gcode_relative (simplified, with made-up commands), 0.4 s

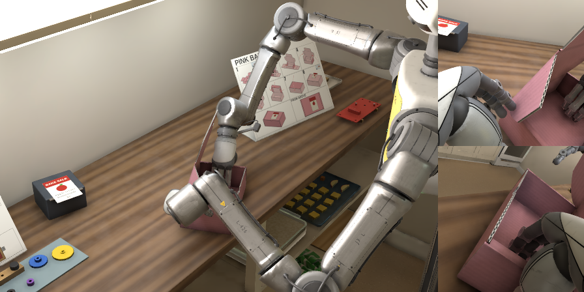R 577 -48 18, 0 3 -100, -3 100 3, 51, tips 13 18 134, 26 84 136, 7 86 135, -11 85 131. L 592 216 119, -33 -65 -69, -93 35 12, 64, tips 12 -11 134, 25 -92 136, 6 -90 135, -11 -91 131. Base. Camera 223 1409 1063, 22 -83 -52, -96 -26 2

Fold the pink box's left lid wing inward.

T1 G91 G1 X-0.1 Y0.4 Z0.1 A0.0 B0.0 C0.0 S53.6
T1 M100 (thumb) 0.1 -1.0 0.3
T1 M100 (index) -1.7 -0.9 -0.5
T1 M100 (middle) 1.0 0.7 0.5
T2 G91 G1 X-13.1 Y-20.0 Z18.1 A1.4 B-3.9 C2.9 S61.7
